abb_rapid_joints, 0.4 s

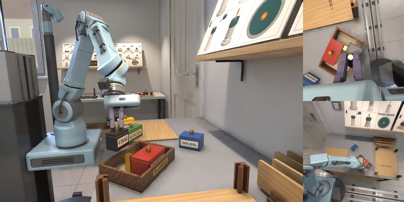R joints 18 19 -43 119 -23 22 -137, 302 -427 140, 0 -56 -83, -100 -1 0, 13. Torso joints 360. Base. Camera 333 -955 291, 14 98 -16, 99 -15 -2
MoveAbsJ [17.6,18.6,-42.8,119.0,-23.0,22.3,-136.9], vmax, fine, tool0;
g_MoveTo 13.0;
Set_torso [359.8];
Set_base [0.0,0.0,0.0];

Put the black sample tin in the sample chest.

MoveAbsJ [21.9,20.0,-40.6,118.0,-21.2,20.9,-138.5], vmax, fine, tool0;
g_MoveTo 6.1;
